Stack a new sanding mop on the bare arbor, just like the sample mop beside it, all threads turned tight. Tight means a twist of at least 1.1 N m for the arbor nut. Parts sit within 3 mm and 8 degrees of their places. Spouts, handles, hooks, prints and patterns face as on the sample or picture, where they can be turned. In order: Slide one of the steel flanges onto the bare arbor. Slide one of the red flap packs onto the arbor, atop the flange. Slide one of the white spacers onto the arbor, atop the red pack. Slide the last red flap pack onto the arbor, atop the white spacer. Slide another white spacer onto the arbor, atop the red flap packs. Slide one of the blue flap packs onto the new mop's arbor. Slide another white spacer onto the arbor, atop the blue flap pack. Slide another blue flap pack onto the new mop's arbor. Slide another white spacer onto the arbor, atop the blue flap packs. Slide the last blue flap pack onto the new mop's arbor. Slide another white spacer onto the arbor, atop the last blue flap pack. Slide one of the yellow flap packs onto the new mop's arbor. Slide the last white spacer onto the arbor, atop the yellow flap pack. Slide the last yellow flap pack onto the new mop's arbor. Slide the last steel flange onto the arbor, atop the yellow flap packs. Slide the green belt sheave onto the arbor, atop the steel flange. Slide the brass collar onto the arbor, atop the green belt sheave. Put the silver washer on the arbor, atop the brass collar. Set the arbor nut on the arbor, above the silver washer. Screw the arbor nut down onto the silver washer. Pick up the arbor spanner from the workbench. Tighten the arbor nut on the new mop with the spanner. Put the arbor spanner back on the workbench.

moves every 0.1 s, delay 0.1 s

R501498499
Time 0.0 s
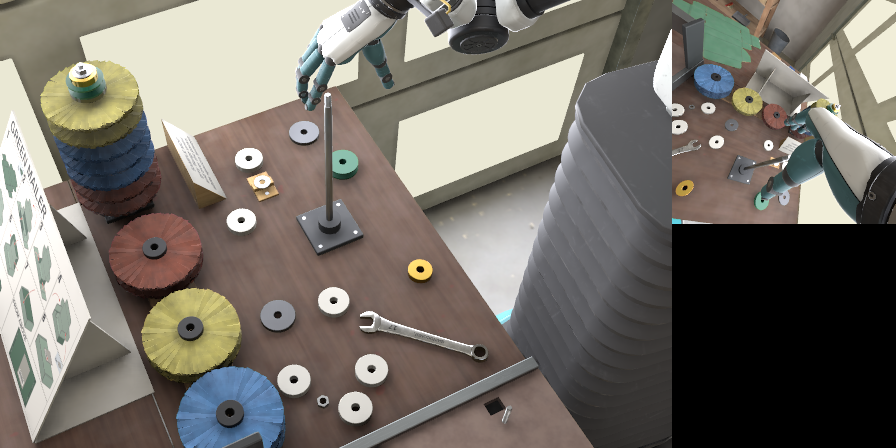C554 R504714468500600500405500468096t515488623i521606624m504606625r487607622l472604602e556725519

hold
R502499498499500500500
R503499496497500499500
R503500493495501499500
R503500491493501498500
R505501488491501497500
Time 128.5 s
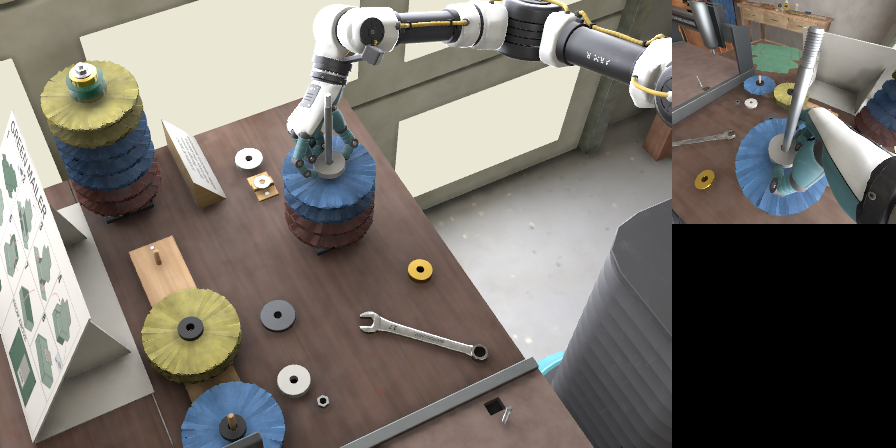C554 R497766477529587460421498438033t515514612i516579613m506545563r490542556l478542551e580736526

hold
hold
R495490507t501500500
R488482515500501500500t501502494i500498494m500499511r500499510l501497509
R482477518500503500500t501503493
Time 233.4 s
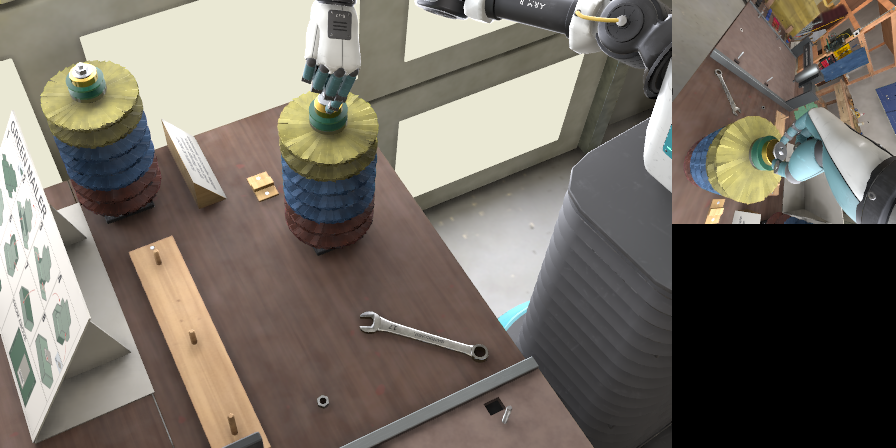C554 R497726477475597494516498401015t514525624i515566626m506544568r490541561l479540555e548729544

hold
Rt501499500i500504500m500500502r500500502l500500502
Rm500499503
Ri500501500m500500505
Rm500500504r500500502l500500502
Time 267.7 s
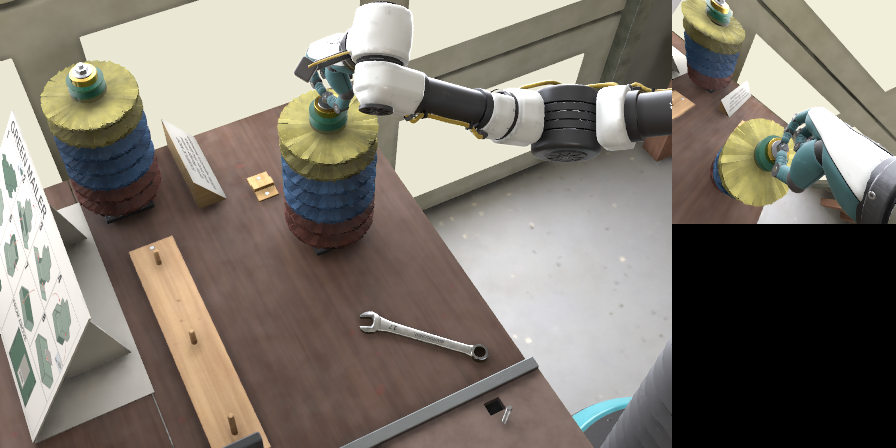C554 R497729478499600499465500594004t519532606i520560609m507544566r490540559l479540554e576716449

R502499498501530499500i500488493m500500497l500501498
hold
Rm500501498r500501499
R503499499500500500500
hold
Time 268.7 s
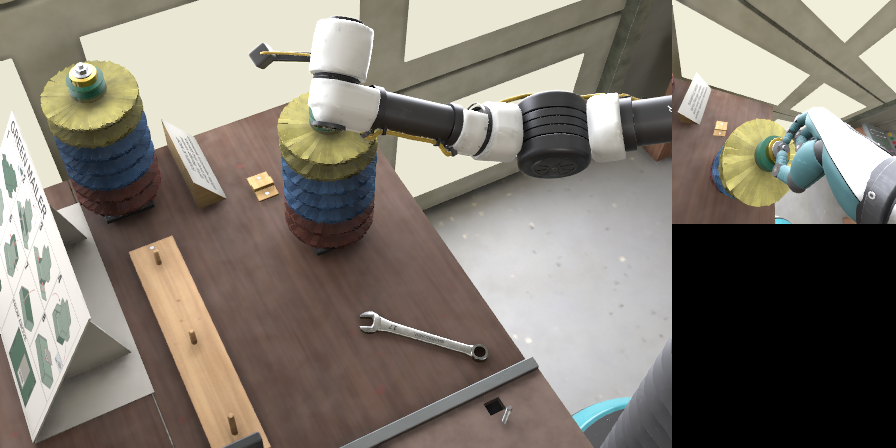C554 R497729477500600500497500600005t519533606i518560609m506545562r490542556l478542551e573711443

R501499501500456500500t499493501i499507499m500499502r500500502l500499501
R501498502500448500500t499495500i499506498m500499506r500500504l501498503
R501497501500444500500t499499500i499503499m500500507r500499503l501498503
R500497500500443500500i500500499m500501507r500499506l501499505
R500497498499444500500m500500506
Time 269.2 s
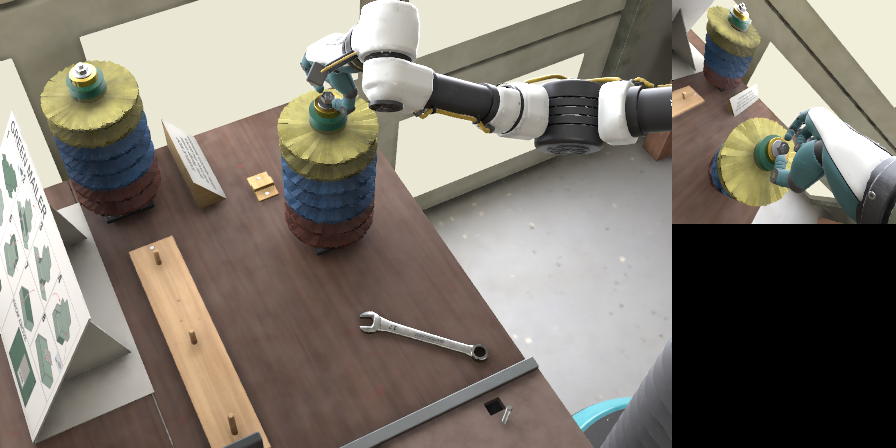C554 R497729478500600501423500564015t518526607i517568608m506544568r490540560l478539555e588720471

R500497498499446500500i500499500r500500504l500500503
R500496498499448501500m500499503r500500502
R500496499499451501500r500500502l500500502
R500497499499455501500m500500501
R499497500499458500500t500504500i501495500
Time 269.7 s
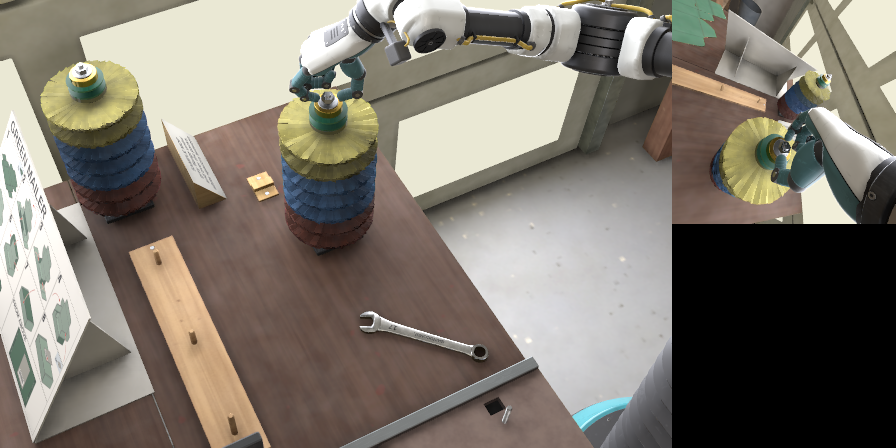C554 R497729478501600501401501485013t517527607i517567608m506543574r490540565l478539558e596708489

R499498499499466500500t500505500
R500498498499477500500i501495500
R502498499500496501500i500495500
R503498499500513501500t500497499i500495500
R503498500500528500500i500495500
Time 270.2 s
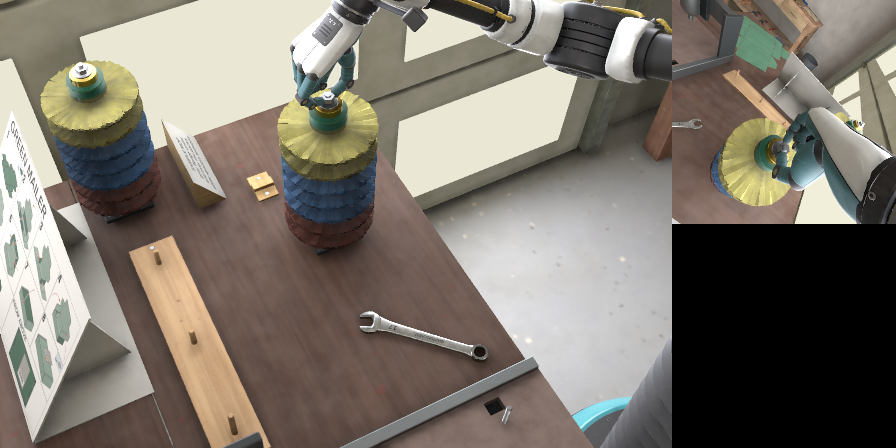C554 R496729478500600500418500443006t517531607i518561608m506543574r490540566l478539559e591706486

R503498500500537500500t501502498i501497498m500500499r500500499
R503498501500543500500t501507497i502493495m500500497r500500497l501500497
R503499501500546500500t501511496i502489493
R503498500500548500500m500500497r500500497
R503498500500549500500t500509497i502488494m500500497r500500497l501501497
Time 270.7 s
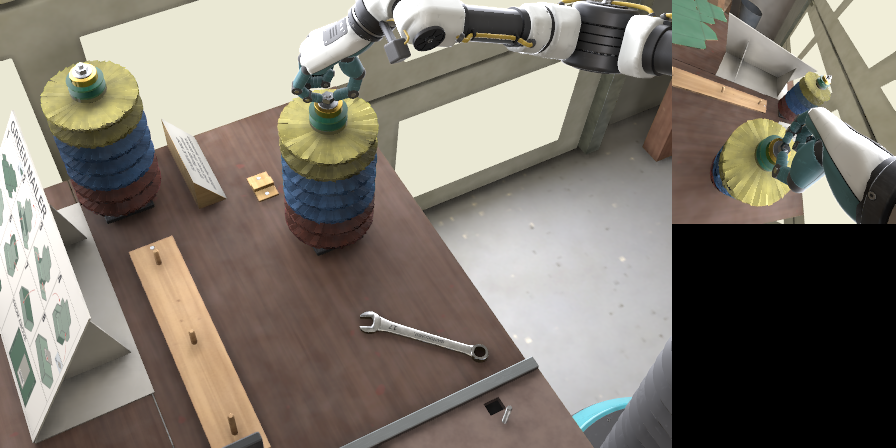C554 R496729478500600500400500509005t518532605i518561608m506543571r490540563l479539557e594713484

R503498500500550500500m500500497r500500497
R503498500501549500500i503487493m500500497r500500497
R503499499501549500500m500500497r500500497l500500498
R503499499501549500500
R503499498500548499500m500500497r500501497l500500498
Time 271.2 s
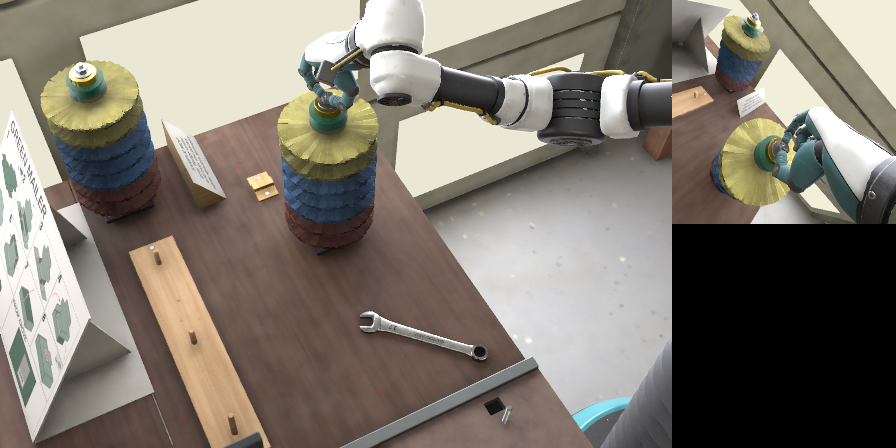C554 R497729478499600500444500583004t519532606i520560609m506544567r490540559l479540554e580720456

R502499498500547499500
R502499498501537500500
R502499498501518500500i500488493m500501498r499501499l500501499
R503499499500505500500
hold
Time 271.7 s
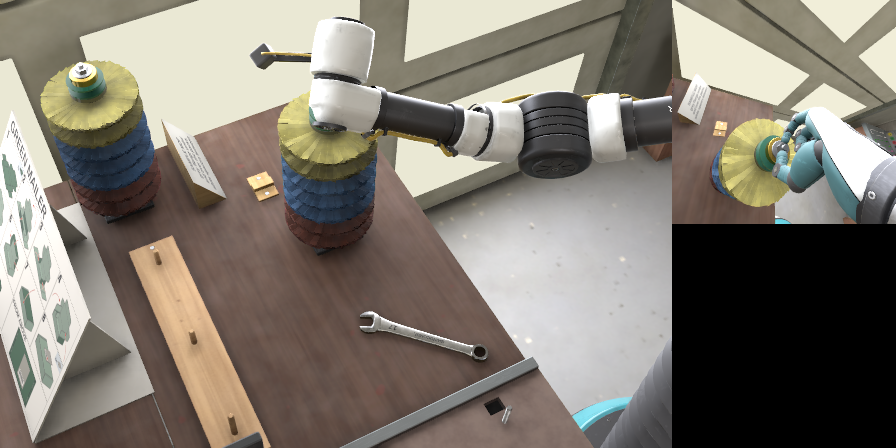C554 R497729477500600500499500600004t518533606i520560609m506544564r490541557l479541552e572710443

Rm500501499r500502499l500501499
Rt500507497i501491495r500501499
R502499499500496500500t500502499i500497498r500500499l501500500
R502499499500491500500t500499500i500501500m500499501r500499501l500499501
R502499500500476500500t500496501i500503500r500499501
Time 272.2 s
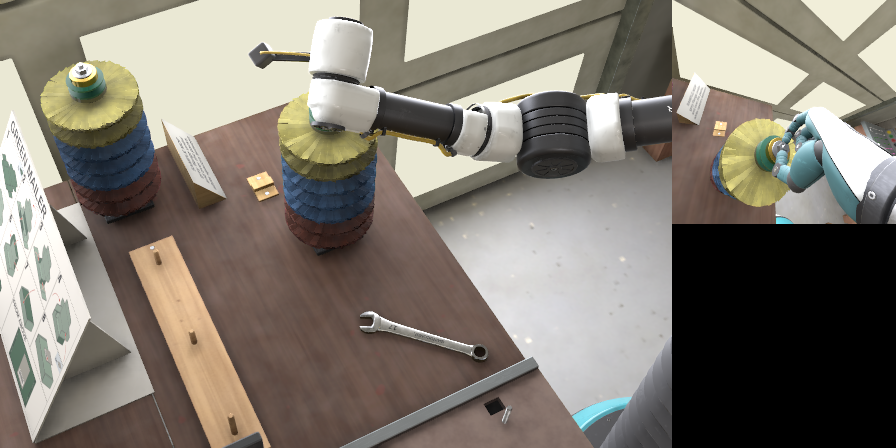C554 R497729477500600500499500600005t519533606i519560609m506545563r490542556l478542551e573711443

R501499501500461500500t499494501i500505500
R501499502500451500500t499493502i499506499m500499505r500499504l500500502
R501498501500446500500t499498500m500499507l501499505
R500497500500444500500i499501499m500499507
R500497499500443500500m500500506r500500505l500499502
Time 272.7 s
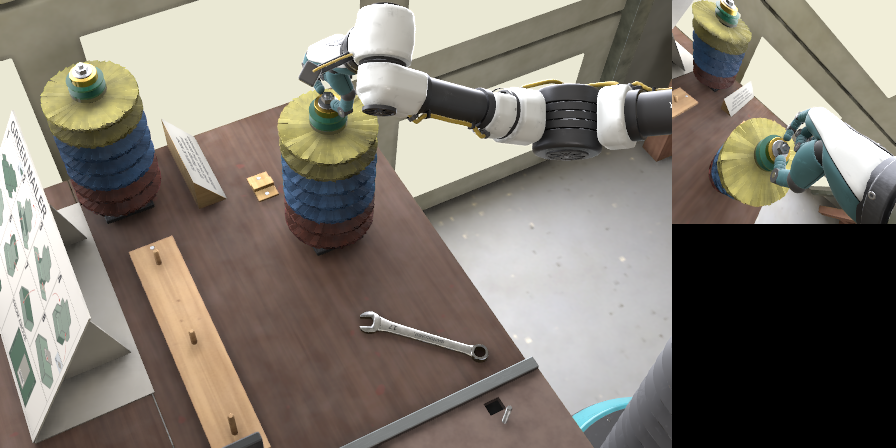C554 R497729478500600500436500577014t518526608i518567609m506543567r490540560l478540554e583721461

R500497498499445500500l500500502
R501497498499448500500m500501503r500500504
R500496498499451501500
R500497499499453501500r500500502l501500502
R499497500499456500500r500500501
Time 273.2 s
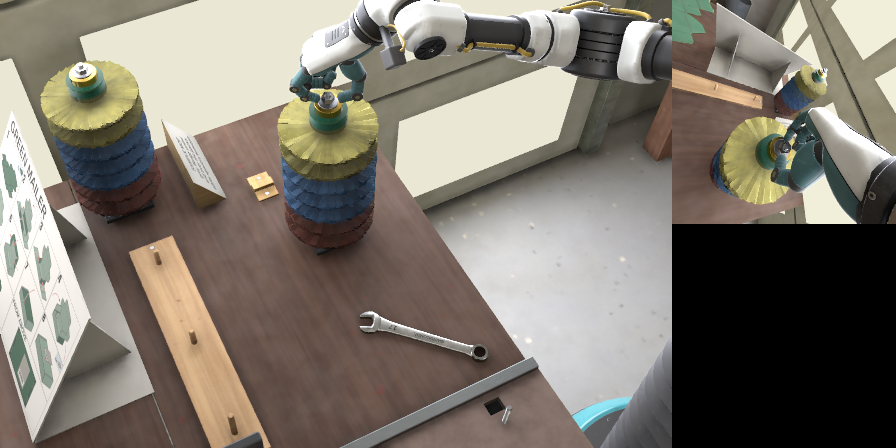C554 R497729477500600501401501483013t518527607i518567608m506544574r490540565l478540558e595707489

R499497500499463500500t500505500i500495500l501499502
R499498498499473501500
R501498499499488501500i500495500
R502498500500506500500t500500499i501495500
R503498500500522500500t500497500i501495500
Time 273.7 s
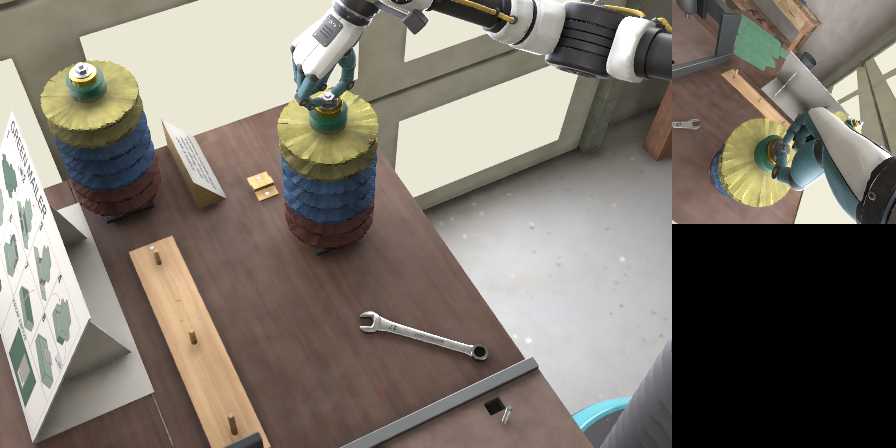C554 R496729478500600500419500441007t518531607i518562608m506544574r490540566l479539560e590706485

R503498500500534500500t500498499i500499499
R503498500500541500500t500503498i500496497m500500499r500500499l500500499
R503498500500545500500t500508497i501492495m500500497r500500497l500500497
R503498500500547500500t501511496i502489494l501500497
R503498500500549500500t501508497m500500497r500500497
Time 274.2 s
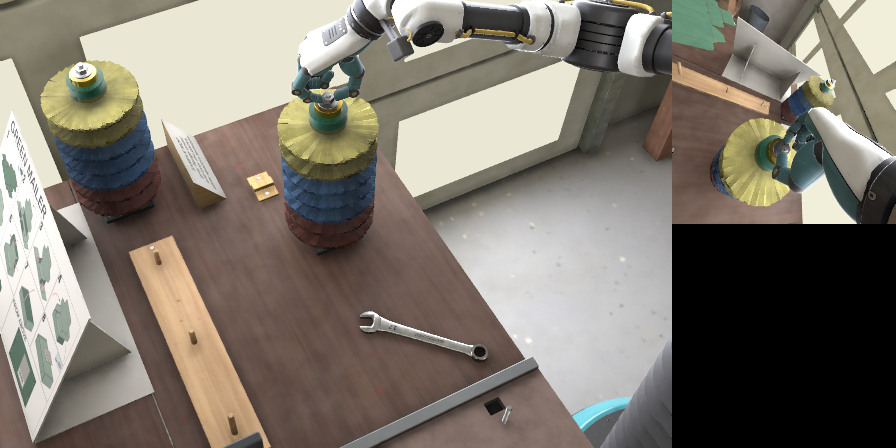C554 R496729478500600500400500495006t518532605i518561608m506544573r490540565l479539559e596709488

R503498499500549500500t501509497i503487494m500500497r500500497l501501497
R503498499501549500500m500500497
R503499499501549500500t500509496m500500497r500500497
R503499498500549499500i500488493m500500497r500500497l500500498
R502499498500549499500
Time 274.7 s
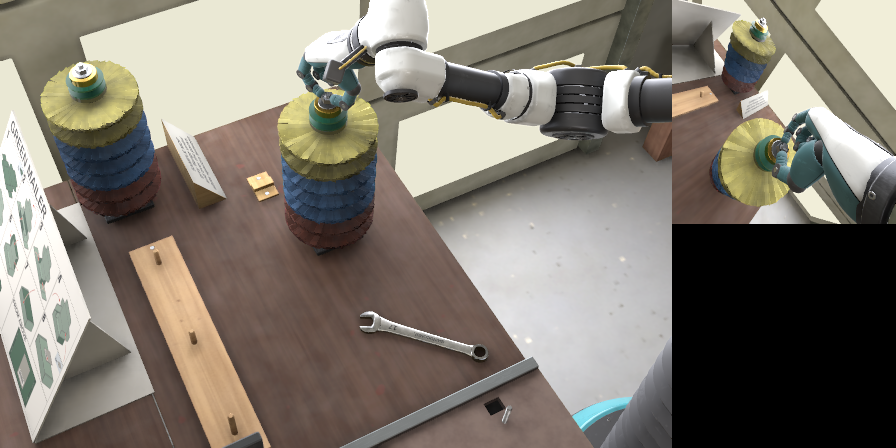C554 R497729478499600500438500578005t519532606i521560609m507544568r490540560l479540555e582720458

R502499498501548499500m500500497r500501497l500500498
R503499498501543499500
R503499498501526499500m500500497l500501499
hold
R503499499500501500500m500501498r499501499l500501499
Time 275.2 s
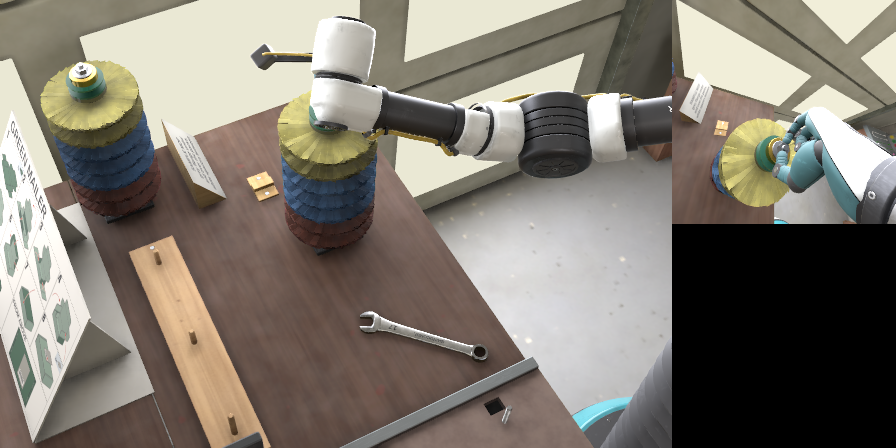C554 R497729477500600501499499600005t518532606i518560609m507544564r491541557l479540552e572710443

hold
Rt500509496i502489493
R502499499500498500500t500504498i501494497
R502499499500495500500t500499500i500501500m500499501r501499500
R502499499500483500500t500497500i500502500l500500501
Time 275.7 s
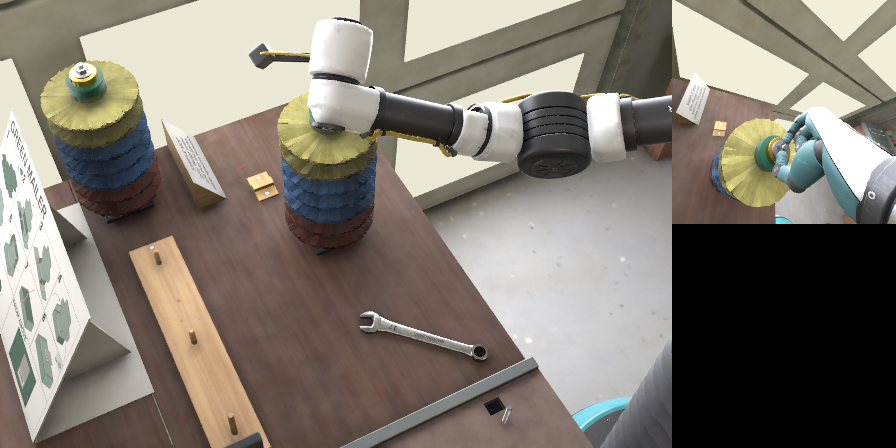C554 R497729477500600500499500600005t518532606i518560609m507545562r490542557l478541551e572711443

R501499500500467500500t499495502i499505500
R501499501500455500500t499493501i499507499m500499503r500499502l500499502
R501498501500448500500t499498500m500500506r499501504l500499504
R501497500500445500500i500502499m500499507r499500505l500499503
R501497499500444500500m500500506
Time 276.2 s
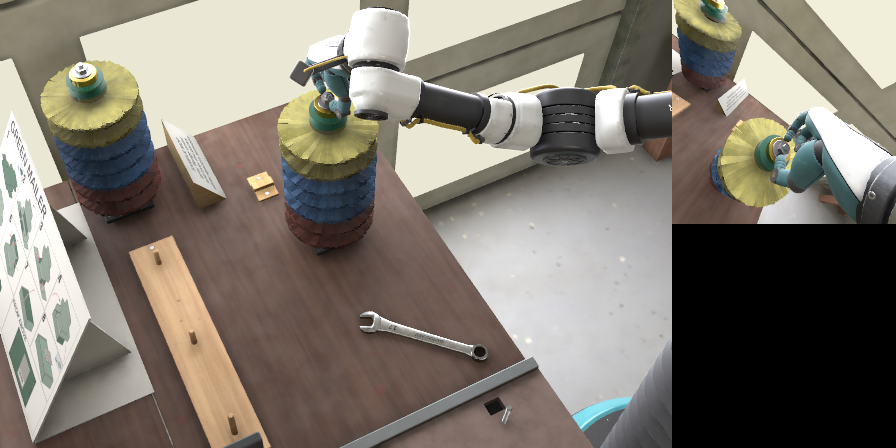C554 R497730478500600501435500576014t518526607i517568608m507544567r490541559l478540554e585721465

R500497499499445500500m500500505l500500502
R500497498499447500500r500500502
R500496498499449500500m500500502r500500502
R500496499499452501500r500500502l501500502
R499496500498455501500m500500501r500500502
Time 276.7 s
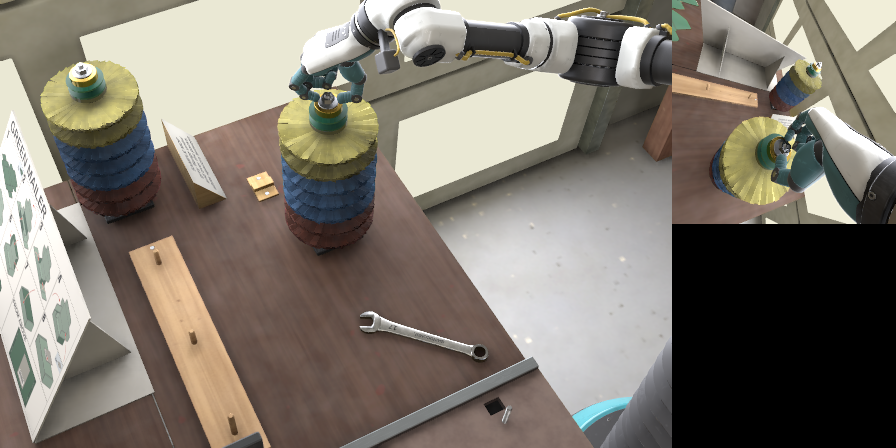C554 R497730478501600502400501491012t517528606i517567608m507543573r490540563l478540557e596708489

R499497500498461500500t500504500i501495500r500500503l501499502
R500498499499470500500r500500502
R501498498500483501500t500504500i500495500
R501498499500501501500i500495500
R502498500500517500500t500497500i500495500
